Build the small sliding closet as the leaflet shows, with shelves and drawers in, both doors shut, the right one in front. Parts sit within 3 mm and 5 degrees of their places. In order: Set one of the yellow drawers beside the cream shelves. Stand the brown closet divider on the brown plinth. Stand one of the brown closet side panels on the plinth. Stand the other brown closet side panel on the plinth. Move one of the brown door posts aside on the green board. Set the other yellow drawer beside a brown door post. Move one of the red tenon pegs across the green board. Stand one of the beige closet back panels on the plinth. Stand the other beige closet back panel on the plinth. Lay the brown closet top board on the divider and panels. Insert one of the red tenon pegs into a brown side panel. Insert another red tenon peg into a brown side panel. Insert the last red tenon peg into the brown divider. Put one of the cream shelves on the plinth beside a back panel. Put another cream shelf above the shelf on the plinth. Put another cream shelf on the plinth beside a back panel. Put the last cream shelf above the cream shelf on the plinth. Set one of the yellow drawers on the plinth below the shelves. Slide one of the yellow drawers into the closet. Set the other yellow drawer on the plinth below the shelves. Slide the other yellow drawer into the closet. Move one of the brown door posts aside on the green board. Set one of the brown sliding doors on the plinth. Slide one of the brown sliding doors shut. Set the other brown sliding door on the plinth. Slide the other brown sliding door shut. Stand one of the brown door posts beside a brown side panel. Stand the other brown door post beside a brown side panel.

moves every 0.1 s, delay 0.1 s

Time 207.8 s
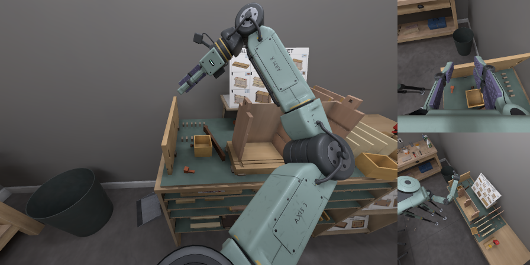C537 R485541366425566505511505599044e563560303

hold
hold
hold
R498506501499502499500
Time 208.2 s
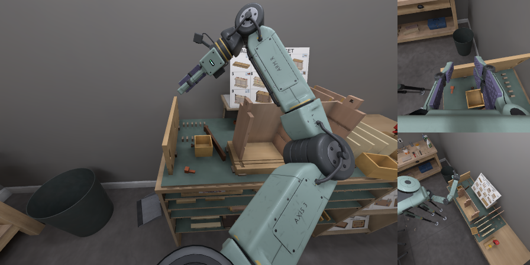C537 R485541366425566505511505599044e563560303

R495514502498505498500
R491525505497510496500
R487530508496514495500
R483523512495516493500
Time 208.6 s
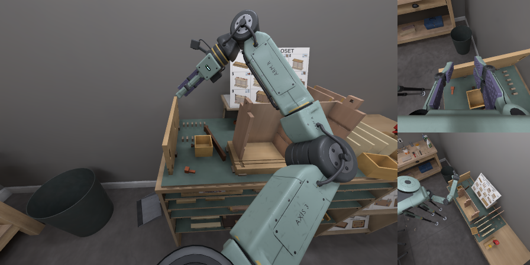C537 R482549367429570510521508597044e565561301

R481508517495517492500
R478493522496517492500
R476482526497517492500e469465514
R476477527498517491500e461471522
